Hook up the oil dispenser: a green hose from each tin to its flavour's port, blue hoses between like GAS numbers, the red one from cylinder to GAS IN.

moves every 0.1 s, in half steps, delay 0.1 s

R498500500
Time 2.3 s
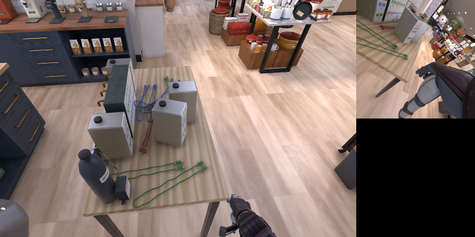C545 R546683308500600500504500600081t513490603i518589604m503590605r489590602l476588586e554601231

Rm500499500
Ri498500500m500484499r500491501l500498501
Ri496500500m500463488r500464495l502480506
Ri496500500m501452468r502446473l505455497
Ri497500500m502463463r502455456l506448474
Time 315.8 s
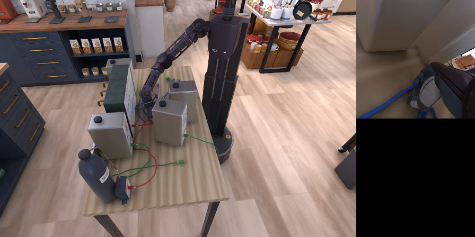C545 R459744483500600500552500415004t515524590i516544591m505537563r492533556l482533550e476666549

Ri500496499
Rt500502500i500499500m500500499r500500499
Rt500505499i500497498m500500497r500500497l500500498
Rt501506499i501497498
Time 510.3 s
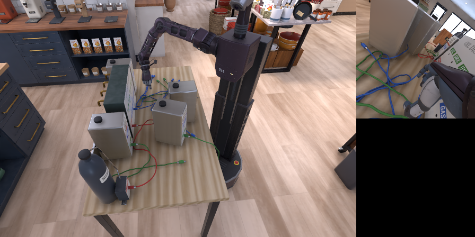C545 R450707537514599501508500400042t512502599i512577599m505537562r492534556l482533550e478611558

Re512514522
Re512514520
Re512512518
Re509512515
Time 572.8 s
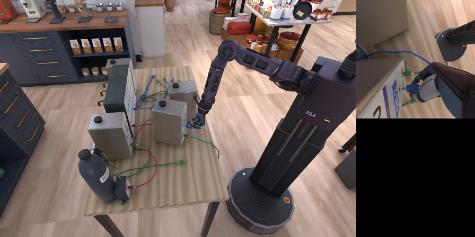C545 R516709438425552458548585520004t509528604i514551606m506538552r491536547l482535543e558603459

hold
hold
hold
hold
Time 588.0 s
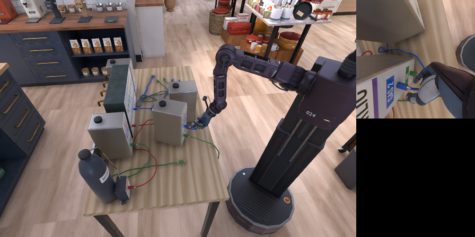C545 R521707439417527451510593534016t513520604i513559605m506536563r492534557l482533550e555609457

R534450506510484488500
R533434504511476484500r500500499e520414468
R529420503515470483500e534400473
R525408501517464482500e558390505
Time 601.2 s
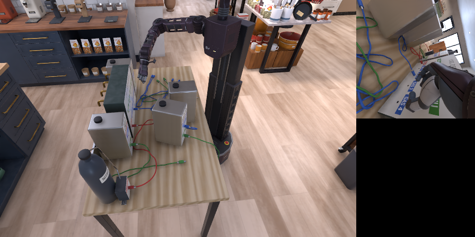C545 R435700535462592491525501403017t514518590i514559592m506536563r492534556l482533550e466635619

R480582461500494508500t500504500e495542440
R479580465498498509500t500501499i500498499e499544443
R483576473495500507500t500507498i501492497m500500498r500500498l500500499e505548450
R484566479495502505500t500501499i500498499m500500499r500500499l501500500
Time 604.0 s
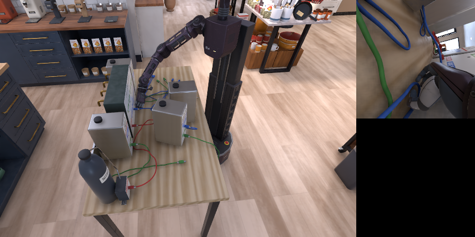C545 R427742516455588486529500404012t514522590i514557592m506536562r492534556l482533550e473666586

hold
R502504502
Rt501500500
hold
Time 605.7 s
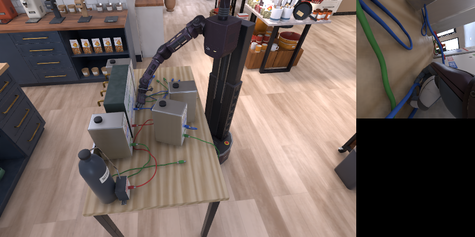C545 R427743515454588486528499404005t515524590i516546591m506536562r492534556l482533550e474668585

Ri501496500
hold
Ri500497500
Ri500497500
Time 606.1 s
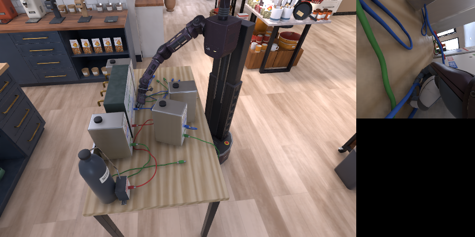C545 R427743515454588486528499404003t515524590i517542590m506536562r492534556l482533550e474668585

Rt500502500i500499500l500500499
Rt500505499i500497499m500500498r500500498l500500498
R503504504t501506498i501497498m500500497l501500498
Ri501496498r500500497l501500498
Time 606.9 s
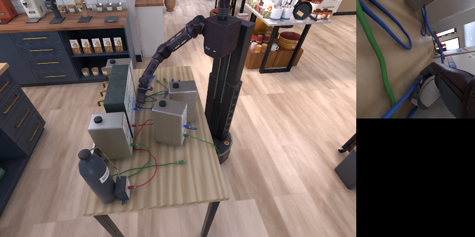C545 R426742516454588486528500404000t515529589i517538590m506536558r492534552l483533547e474667586

Rr500500498l500500498
Rt501505498m500500497r500500498
Rr500500498l500500498
R504496499r500500498
R506490501500502500500m500501499r500501498l500501499
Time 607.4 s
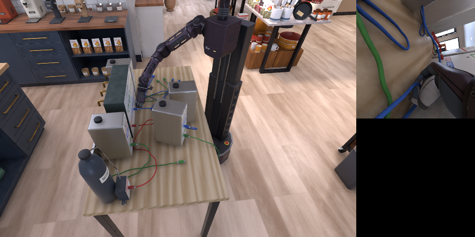C545 R426740515454588486528500404000t515530590i517539590m506536554r492534550l482533545e473665587

R509478502500506500500m500501499
R511468504500508502500
R513462504500510502500r499501499l500501499
R515462503500512500500
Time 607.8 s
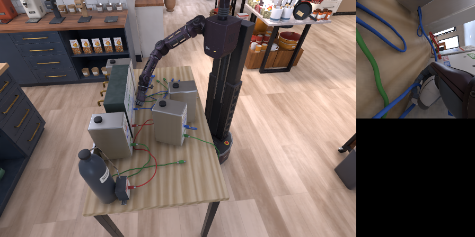C545 R427737516453588488525500403000t515530590i517539590m506537553r492535548l482534543e469660590

R517460503500514498500
R516452501500518498500r500501500
R513440502500524502500t500503499i500497498l500500501
R512428500499532504500t500502499i500498498m500500502r500500502l500500502
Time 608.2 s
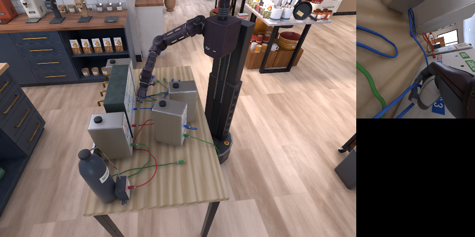C545 R430729517453588492516500401000t515530590i517538590m506537553r491536547l482535543e467656596

R512420498499538506500m500500503l500499502
R512412498499540506500t501503499r500499502
R512406498501540504500i499498498
R513406502501532504500t501504499i499497498m499500500
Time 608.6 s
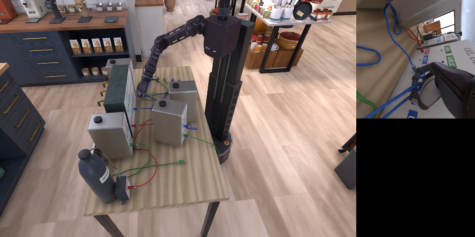C545 R432713517450586504491500400000t514530590i518538590m506537556r491535549l482534544e469658601

R513406504498524502500m500500499r500501499
R512404508496512501500t501505498i500496497m500500498r500501498l501501499e484462513
R510406508494498499500m500500498e484454523
R507406513491490498500m500500498l500501499
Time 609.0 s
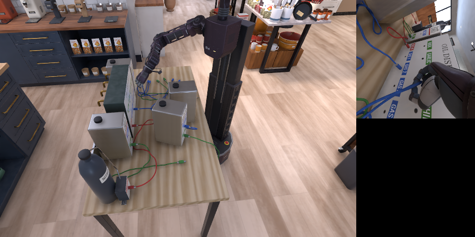C545 R434694518450586511474497403000t514531590i517539590m506537555r492536549l482534544e467653602

R507406513489484496500r500500499
R507406515487482496500l500500499
R507406515487480496500
R507404515487480496500
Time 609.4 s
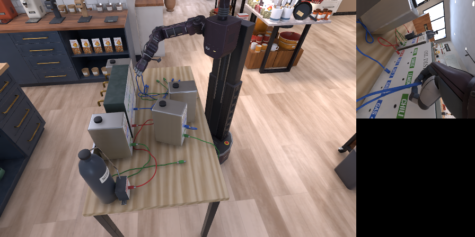C545 R435675521451587500483491402000t514531590i517539591m506537553r492536547l482535543e465643610

R507404513485480497500
R507408513485482499500
R507406515485482499500
R507414513485484499500
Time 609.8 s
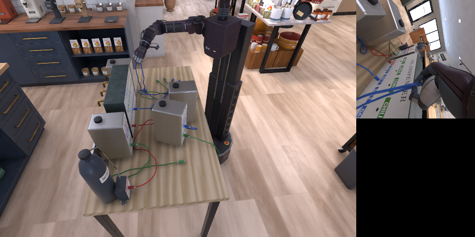C545 R436656523453587485496481402000t514531590i517539591m506537553r492536547l482535543e465635617

R506424511487486498500
R503440507489488498500
R503460506493492497500
R502480502496496499500
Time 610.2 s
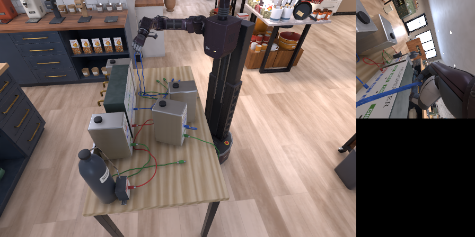C545 R437640525456586472506472404000t514531590i517539591m506537553r492536547l482535543e466630620

R504492499
hold
hold
hold
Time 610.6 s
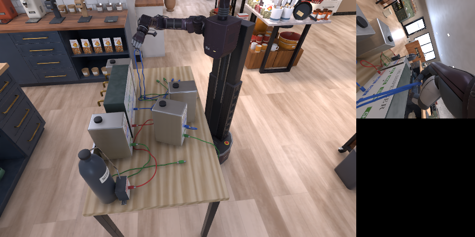C545 R437638526457585470508470405000t514531590i517539591m506537553r492536547l482535543e466630621

hold
R504500499
hold
R504500499
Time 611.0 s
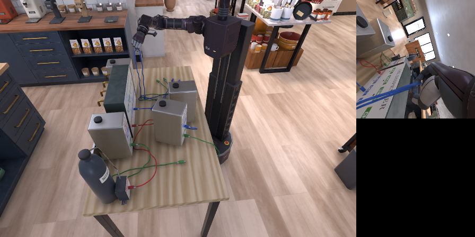C545 R437638526457585470508470405000t514531590i517539591m506537553r492536547l482535543e466630621

hold
hold
hold
R507494503502500502500
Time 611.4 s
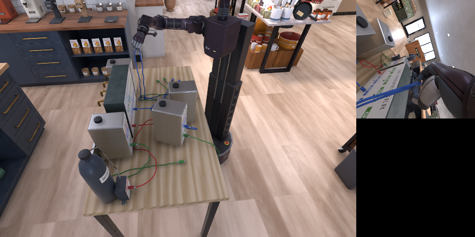C545 R437638526457585470508470405000t514531590i517539591m506537553r492536547l482535543e466630621

R509486506502498502500
R515474513503496504500
R520464521503496506500
R528458529505494507500
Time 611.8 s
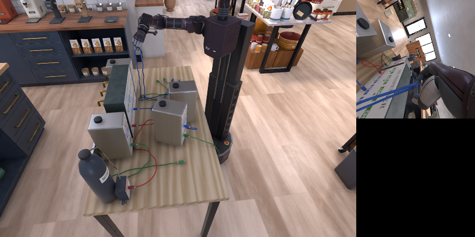C545 R438635527457585471509472405000t514531590i517539591m506537553r492536547l482535543e466629622

R531454535505492507500
R533456536506492509500
R536462538506492509500
R536468538506492509500
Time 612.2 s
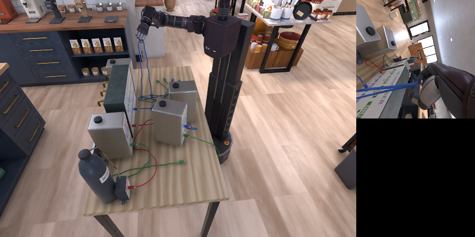C545 R443627534453584471515476404000t514531590i517539591m506537553r492536547l482535543e468625626

R531476535505492507500
R523484526505494505500
R517492515503496504500
hold
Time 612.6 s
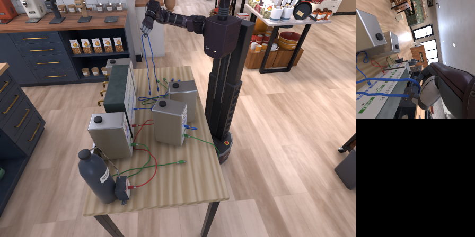C545 R449622541450582472522480404000t514531590i517539591m506537553r492536547l482535543e471622632

R504498499
hold
hold
hold
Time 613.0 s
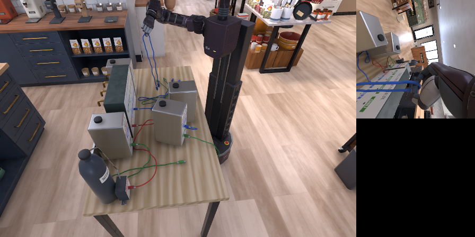C545 R450621542450582472522481404000t514531590i517539591m506537553r492536547l482535543e471622633

hold
hold
hold
hold
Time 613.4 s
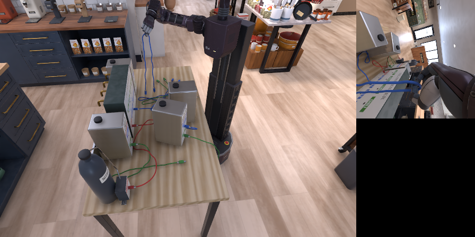C545 R450621542450582472522481404000t514531590i517539591m506537553r492536547l482535543e471622633

hold
hold
hold
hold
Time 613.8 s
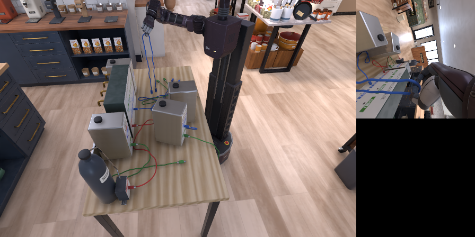C545 R450621542450582472522481404000t514531590i517539591m506537553r492536547l482535543e471622633

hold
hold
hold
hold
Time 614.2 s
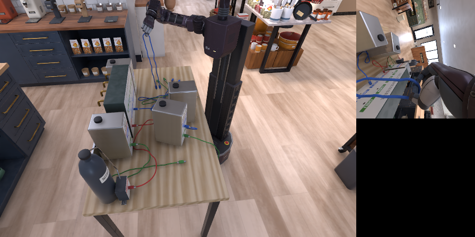C545 R450621542450582472522481404000t514531590i517539591m506537553r492536547l482535543e471622633

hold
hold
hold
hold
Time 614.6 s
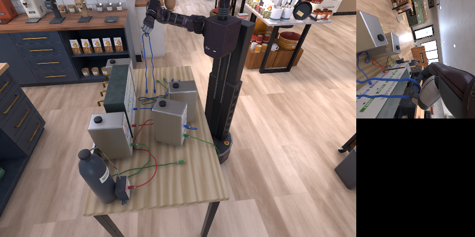C545 R450621542450582472522481404000t514531590i517539591m506537553r492536547l482535543e471622633

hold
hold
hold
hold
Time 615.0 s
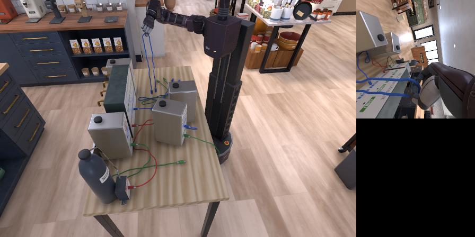C545 R450621542450582472522481404000t514531590i517539591m506537553r492536547l482535543e471622633

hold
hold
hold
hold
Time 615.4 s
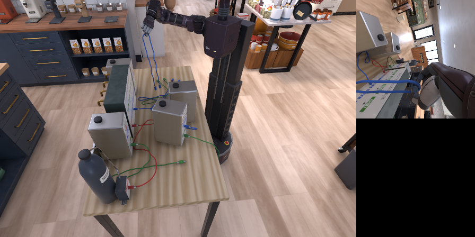C545 R450621542450582472522481404000t514531590i517539591m506537553r492536547l482535543e471622633

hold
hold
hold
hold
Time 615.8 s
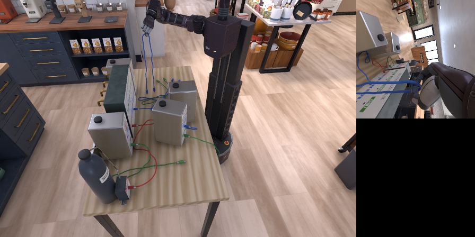C545 R450621542450582472522481404000t514531590i517539591m506537553r492536547l482535543e471622633

B500500497
B500500484
B500500467
B500500454
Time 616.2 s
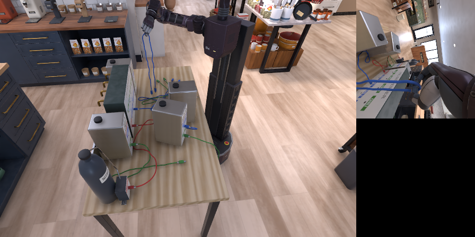C545 R449622544449582473521481404000t514531590i517539591m506537553r492536547l482535543e473622635

B500500451
B500500458
B500500474
hold
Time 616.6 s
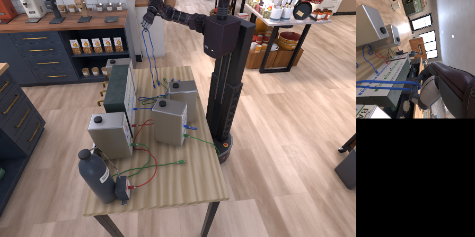C545 R447621562446582480508481402000t514531590i517539591m506537553r492536547l482535543e482622648

hold
R501500496
hold
hold
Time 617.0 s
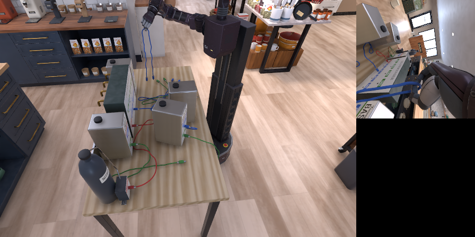C545 R446621563446582481506481402000t514531590i517539591m506537553r492536547l482535543e483622649

hold
hold
hold
hold
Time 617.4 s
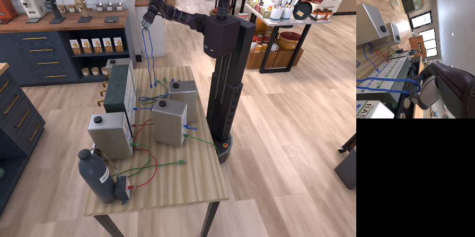C545 R447621564446582481506481402000t514531590i517539591m506537553r492536547l482535543e483622650

hold
R495502493498502500500
R485504487498506498500t501504499
R470510479495514497500t501505498
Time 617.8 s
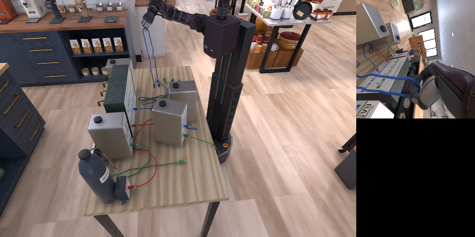C545 R446622563445581480506480402000t514531590i517539591m506537553r492536547l482535543e483622649

R460518473493518497500
R456532474491520496500
R461542479491520496500
R473554495495518495500
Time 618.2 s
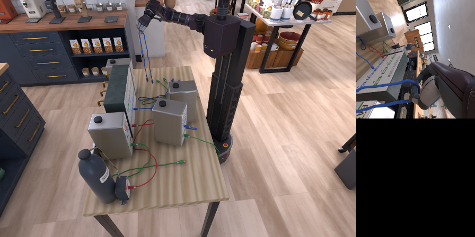C545 R438626559446582483494476403000t514531590i517539591m506537553r492536547l482535543e479624645

R484560513497514494500
R490560534500512492500t501504499i501496497
R494554552502512487500t501502499i501497498m500500501r500500501l500500501
R492548565503514485500m500500502r500500502l500499502
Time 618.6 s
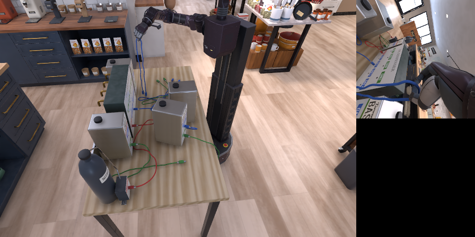C545 R434637561448584486483474405000t514531590i517539591m506537553r492536547l482535543e482627648

R491544569503514485500m500500503r500499502
R489546569503514485500t501503499
R488546567503512485500i501496498m500500501
R488550567505512483500t501504499i501496497m500500499
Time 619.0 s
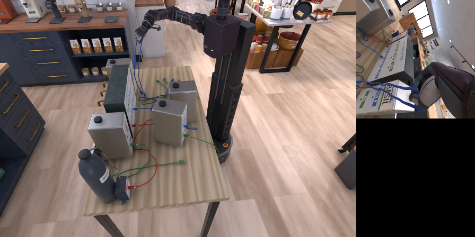C545 R432647575456590492471478407000t514530590i517539591m506537556r492535549l482534545e490624656

R490550565505512485500t501505498i501495496r500501499l501501499
R490554563505512485500m500500498
R491556561505512485500r500501498
R491558559505512483500m500500498l500501499
